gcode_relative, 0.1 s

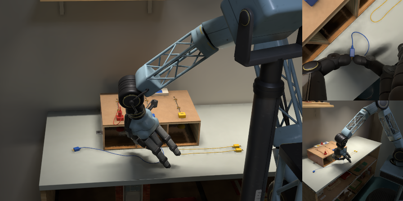R 573 306 56, 27 -26 -93, -77 -64 -4, 4, tips 0 -16 158, 30 110 169, 0 11 160, -30 110 168. Base. Camera -853 616 985, 87 -19 -45, -21 -98 2

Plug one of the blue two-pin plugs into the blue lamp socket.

G91 G1 X-5.8 Y-1.5 Z5.7 A3.0 B-0.3 C-7.8 S0.0
